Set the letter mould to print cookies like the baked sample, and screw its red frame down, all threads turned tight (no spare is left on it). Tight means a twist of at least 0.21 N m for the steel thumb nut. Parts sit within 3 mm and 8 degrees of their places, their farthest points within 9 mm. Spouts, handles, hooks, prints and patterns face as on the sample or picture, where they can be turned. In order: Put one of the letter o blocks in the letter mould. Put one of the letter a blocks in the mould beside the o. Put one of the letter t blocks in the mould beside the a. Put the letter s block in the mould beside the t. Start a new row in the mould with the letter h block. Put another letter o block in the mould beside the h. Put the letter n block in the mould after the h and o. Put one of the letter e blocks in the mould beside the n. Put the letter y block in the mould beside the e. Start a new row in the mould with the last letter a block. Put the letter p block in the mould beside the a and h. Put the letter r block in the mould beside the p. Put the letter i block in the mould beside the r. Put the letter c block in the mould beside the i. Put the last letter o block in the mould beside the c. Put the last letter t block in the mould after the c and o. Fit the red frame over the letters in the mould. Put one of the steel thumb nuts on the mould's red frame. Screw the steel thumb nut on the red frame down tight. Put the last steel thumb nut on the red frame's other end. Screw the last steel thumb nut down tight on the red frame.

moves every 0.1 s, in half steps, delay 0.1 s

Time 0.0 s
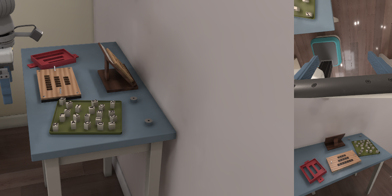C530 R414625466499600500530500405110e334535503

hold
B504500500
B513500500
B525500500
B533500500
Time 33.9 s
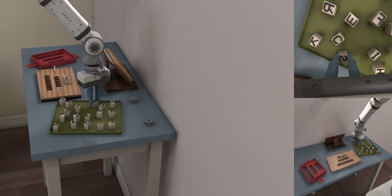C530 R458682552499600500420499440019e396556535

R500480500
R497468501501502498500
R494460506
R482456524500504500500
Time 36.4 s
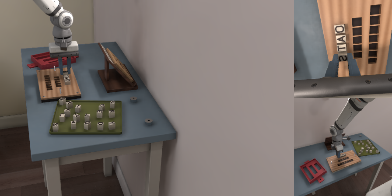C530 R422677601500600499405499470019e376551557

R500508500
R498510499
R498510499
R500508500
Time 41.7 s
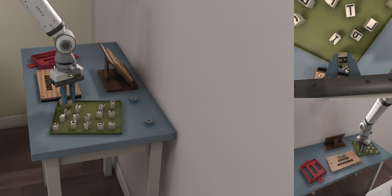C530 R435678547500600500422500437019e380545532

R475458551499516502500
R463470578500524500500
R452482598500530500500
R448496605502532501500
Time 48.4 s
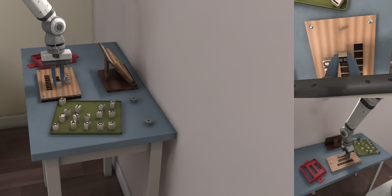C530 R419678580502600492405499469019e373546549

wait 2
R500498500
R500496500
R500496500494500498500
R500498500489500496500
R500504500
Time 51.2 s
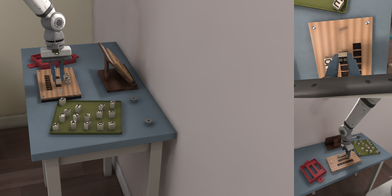C530 R419675580503599489405499469019e371545548

R500510500
R500510500
R500512500
R500512500
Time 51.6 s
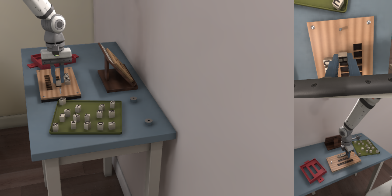C530 R419677580503599489405499469019e372546549

R500512500
R500512500
R500514500
R502500501
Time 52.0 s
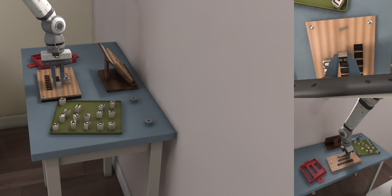C530 R419678580503599489405499469019e373547550

R500500500
hold
hold
hold
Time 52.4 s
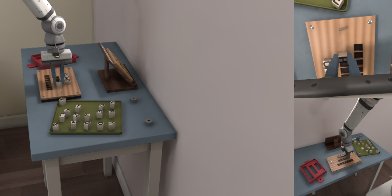C530 R419678580503599489405499469019e373547550

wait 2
R498498499
R498496499502500501500
R497496501511500504500
R499498504521500507500
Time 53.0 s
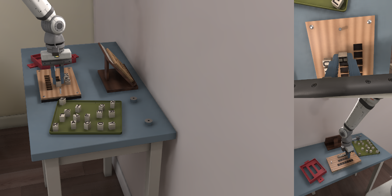C530 R419678581503599490405499469019e373546550

R499504502517500505500
R499508502
R499510502
R500510500
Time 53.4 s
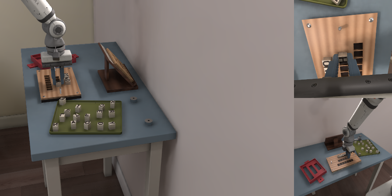C530 R419679581500600499405499469019e373546547

hold
hold
R500502500500500500510
R500502500500500500507
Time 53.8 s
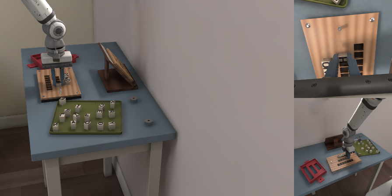C530 R419680581499600499405499469019e374546548

hold
hold
hold
R500494500
R500486500
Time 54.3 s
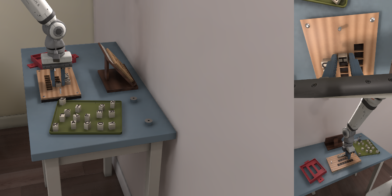C530 R419680581499600499405499469026e374546548

R501476498
R504468495
R514466481500502500500
R527470460500506500500
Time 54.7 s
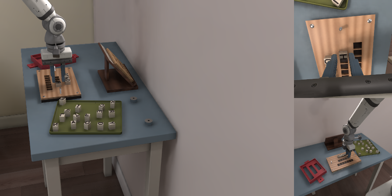C530 R419675581499600500405499469026e372545546

R548478435500508500500
R564488411500510500500
R577498396500512500500
R582500387500514500500
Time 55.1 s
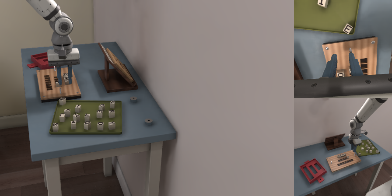C530 R430671565499600500403499475026e373543538

R583500384498514499500
R584500382498514499500
R585502384498514499500
R585502384498514499500
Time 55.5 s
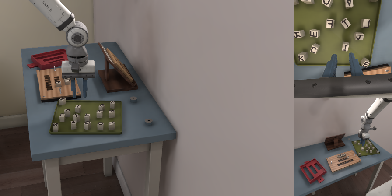C530 R448671541499600500401499486026e382546529

R578506393498512499500
R568512406498510499500
R552518428498508499500
R533520454498506499500
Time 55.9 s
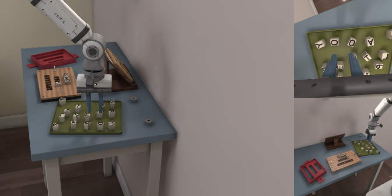C530 R464672519499600500400499494026e393552519

R518518476
R507512492
R501508498
hold
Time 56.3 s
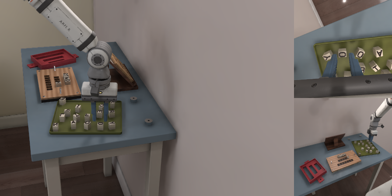C530 R467676515499600500400499496026e398556516

hold
hold
R501502503500502500500
R503506505
R503512505500502500500
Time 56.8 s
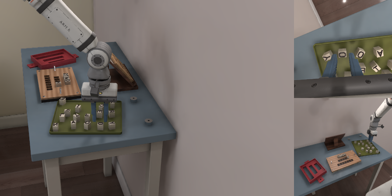C530 R467676515499600500400499497026e398556516

R499516502
R498518499
R500518500
R500516500
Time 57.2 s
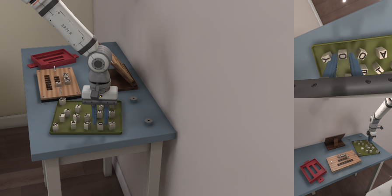C530 R467680515499600499400499497026e400557517

R500510500
hold
hold
R500500500500500500486
hold
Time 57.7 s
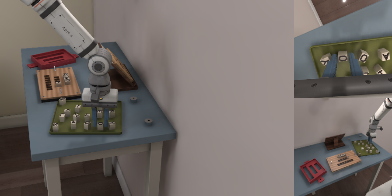C530 R468682516499600500400499497026e401558517

hold
hold
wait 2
R500490500500500500490
R498480499
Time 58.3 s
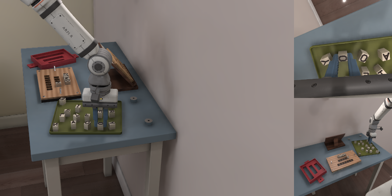C530 R468682516499600499400499497019e401559517

R497468501
R494460506
R484456524500498500500
R470458543500494500500
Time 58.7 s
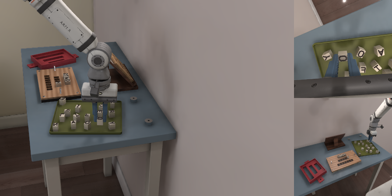C530 R467676516499600499400499497019e397556517

R454470567500492500500
R442482584502490501500
R434492595502490501500
R429496597500488500500
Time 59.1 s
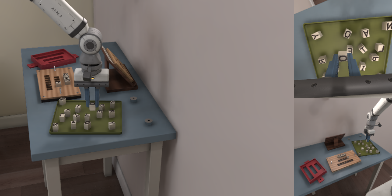C530 R460669527499600499400499493019e388549523

R428498601500488500500
R430500602502488501500
R429500599501488503500
R429500599502490501500
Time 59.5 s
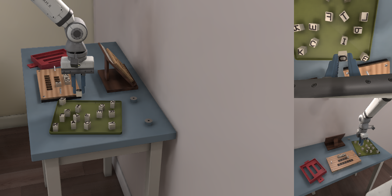C530 R445669548500600499401500484019e379545531

R430500602502490501500
R431500600502488501500
R434502595500488500500
R440506584500490500500
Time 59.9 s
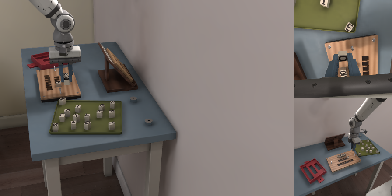C530 R430669569500600499403499476019e372543539

R456514566501494503500
R472524543501496503500
R486528523
R495528509
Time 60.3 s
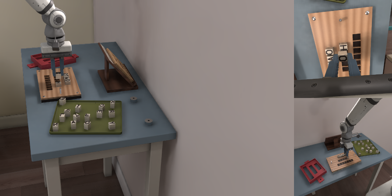C530 R418672585499600499405499470019e370544547

R499522502
R500516500
hold
hold
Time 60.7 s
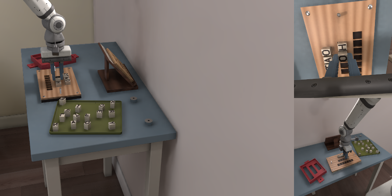C530 R417677587499600499405499469019e372546549

R501500498
hold
hold
hold
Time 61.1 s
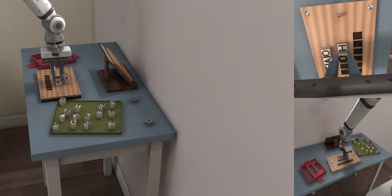C530 R417677586499600499405499469019e372546549

hold
R498504499
R498508499
R500510500
R500510500
R500510500501498498500
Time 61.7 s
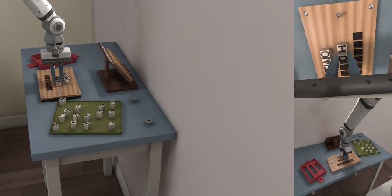C530 R417678586499600499405499469019e373546550

R500506500
R500502500500500500500
hold
hold
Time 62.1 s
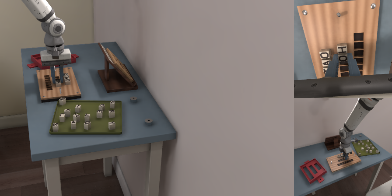C530 R417680586500600499405499469019e374547550

R500500500500500500510
R500500500500500500507
hold
hold
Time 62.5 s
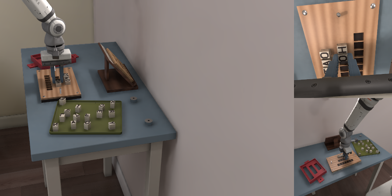C530 R417680586499600499405499469023e374547551

R500496500
R500488500
R501478498
R499470496500498500500
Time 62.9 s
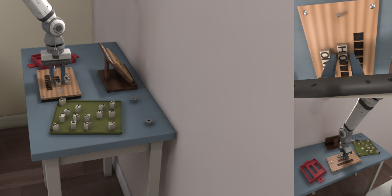C530 R417679586499600499405499469026e373547550

R502466480500490500500
R507468458500478500500
R512476428500464500500
R517488400500450500500
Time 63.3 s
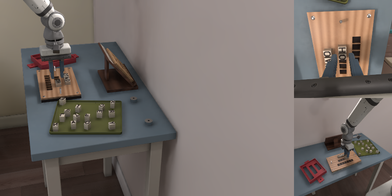C530 R418673584499600499407499464026e369543545

R521496381500440500500
R522500373500434500500
R523500369500432500500
R523500367498432499500
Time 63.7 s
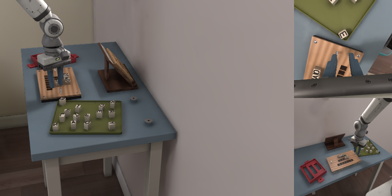C530 R422671559499600500431500427026e368540533

R523500367498432499500
R523502367498432499500
R523506375498436499500
R520512391498444499500
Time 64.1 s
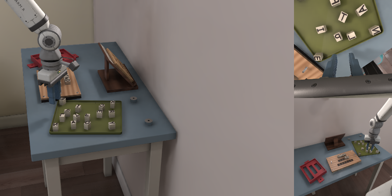C530 R427671531499600501475500403026e369539522

R514518416498458499500
R510520442498472499500
R506520468498484499500
R504516489
